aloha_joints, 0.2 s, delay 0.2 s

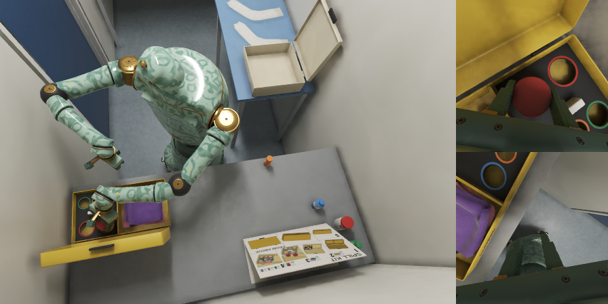R joints 110 34 -99 117 122 -105 120, 446 -130 133, 8 -7 -99, -8 -99 7, 30. L joints 90 -1 -85 55 77 -84 81, 682 -24 82, 50 -3 -87, -7 -100 -1, 55. Torso joints 259. Base. Camera 563 442 1304, -35 -13 -93, -50 86 7
[1.565, -0.020, -1.475, 0.968, 1.341, -1.464, 1.410, 0.50, 1.912, 0.599, -1.728, 2.045, 2.133, -1.828, 2.096, 0.28, 0.259, 0.000, 0.000, 0.000]

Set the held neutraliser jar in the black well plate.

[1.567, -0.022, -1.478, 0.969, 1.336, -1.467, 1.415, 0.64, 1.911, 0.599, -1.728, 2.045, 2.133, -1.828, 2.096, 0.28, 0.259, 0.000, 0.000, 0.000]
